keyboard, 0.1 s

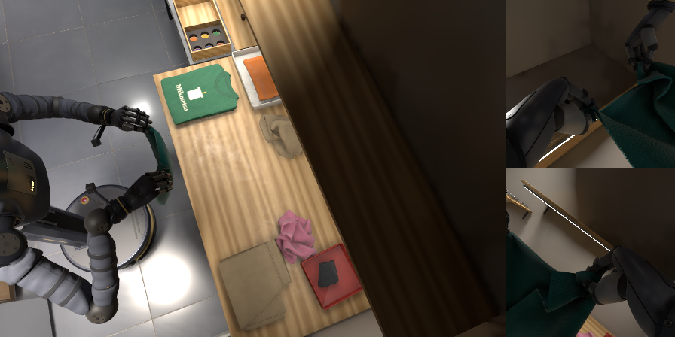R -216 926 269, 54 71 46, 54 -70 46, 0, tips 18 46 121, 23 57 126, 5 56 125, -13 50 122, -27 52 109. L -296 952 449, 96 19 -19, -14 95 28, 0, tips 16 -47 121, 22 -58 126, 4 -56 124, -12 -51 122, -28 -53 109. Base. Camera 2136, 7 95 32, 100 -7 0

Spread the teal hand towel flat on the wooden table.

R> f5 w2 L> r7 w2 k2 q2 j3
